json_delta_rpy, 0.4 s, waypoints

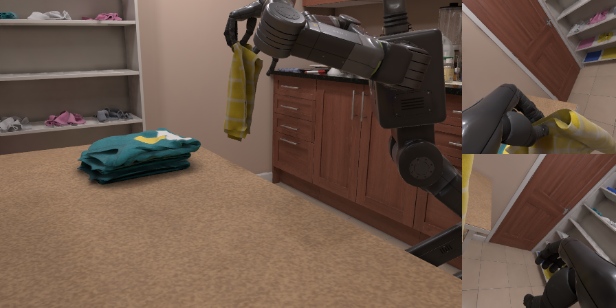R 478 -202 1023, 30 6 -95, 94 17 31, 52, tips 15 14 124, 21 80 125, 4 80 126, -13 80 121, -28 83 110. L 505 60 1108, 24 1 -97, -97 0 -24, 0, tips 15 -38 125, 19 -53 126, 4 -53 125, -12 -47 121, -28 -49 109. Base. Camera 231 1316 1122, 22 -94 -26, -97 -23 -1

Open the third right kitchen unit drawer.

{"right": {"position": {"x": -0.7, "y": 1.5, "z": 0.6}, "rotation": {"roll": -0.2, "pitch": -0.1, "yaw": 0.0}, "thumb": {"thumb_x": 0.1, "thumb_y": 0.2, "thumb_z": 0.0}, "index": {"index_x": 0.0, "index_y": -0.3, "index_z": 0.0}, "middle": {"middle_x": 0.0, "middle_y": -0.7, "middle_z": 0.0}, "ring": {"ring_x": 0.0, "ring_y": -0.3, "ring_z": 0.0}, "little": {"little_x": 0.1, "little_y": 0.0, "little_z": 0.0}}, "left": {"position": {"x": -0.9, "y": 1.6, "z": 0.4}, "rotation": {"roll": -0.2, "pitch": -0.1, "yaw": 0.0}, "thumb": {"thumb_x": 2.5, "thumb_y": -25.9, "thumb_z": -10.6}, "index": {"index_x": 0.4, "index_y": 15.0, "index_z": -5.7}, "middle": {"middle_x": 0.5, "middle_y": 6.5, "middle_z": -3.2}, "ring": {"ring_x": 0.7, "ring_y": 1.7, "ring_z": -0.7}}, "base": {"forward": 25.0, "left": -9.0, "turn_left": -2.3}}
